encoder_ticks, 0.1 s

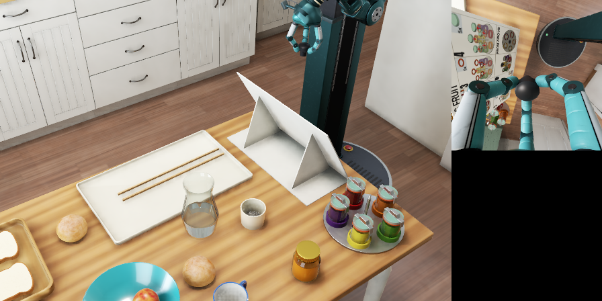R joints 93 15 122 -13 -99 -167, 39 -392 336, 0 0 -100, 37 93 0, 33, tips 0 -24 151, 22 13 151, -21 12 151. Torso joints 833. Base. Camera 1002 -1558 1155, -58 50 -65, 65 76 0
3101,2224,3433,1905,925,147,33,0,-24,151,22,13,151,-21,12,151,833,0,0,2048

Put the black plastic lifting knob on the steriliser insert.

3101,2225,3430,1905,926,147,18,0,3,137,-12,-6,128,14,-6,127,833,52,-3,1969
